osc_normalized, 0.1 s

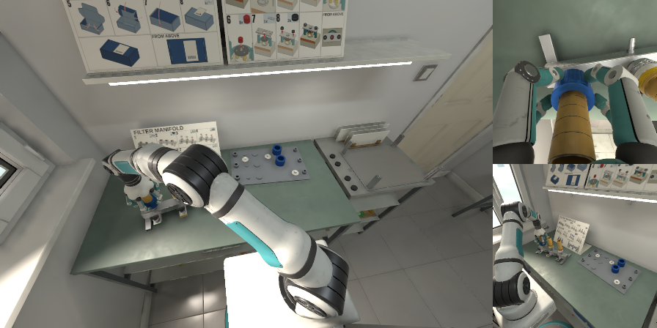R 479 523 121, -1 0 -100, -79 -61 1, 55, tips 0 -38 147, 32 -11 148, 20 27 147, -21 28 147, -36 -12 146. Base. Camera 19 177 816, 65 -12 -75, -18 -98 0

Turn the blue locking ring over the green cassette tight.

[0.000, 0.000, 0.000, 0.000, 0.000, 0.000, 0.52, 0.000, 0.034, -0.012, -0.062, 0.023, -0.018, -0.019, -0.027, -0.016, 0.035, -0.047, -0.012, 0.042, 0.011, -0.010, 0.000, 0.000, 0.000]
